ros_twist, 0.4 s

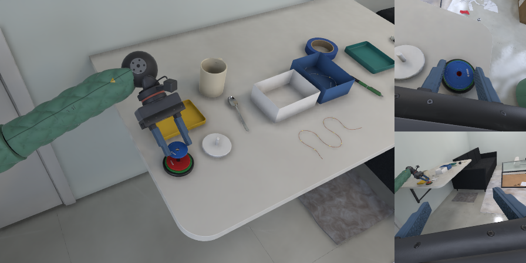R 582 -14 241, 44 90 -7, 90 -44 2, 110. L 583 935 57, 60 -54 -59, -67 -74 0, 50. Camera 707 441 686, -10 66 -75, 98 21 5

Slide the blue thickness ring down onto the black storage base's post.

right_twist: {linear: {x: 0.000, y: 0.000, z: 0.000}, angular: {x: 0.00, y: 0.00, z: 0.00}}
right_gripper: {position: 0.110}
left_twist: {linear: {x: 0.012, y: -0.022, z: -0.007}, angular: {x: -0.01, y: -0.01, z: 0.00}}
left_gripper: {position: 0.040}
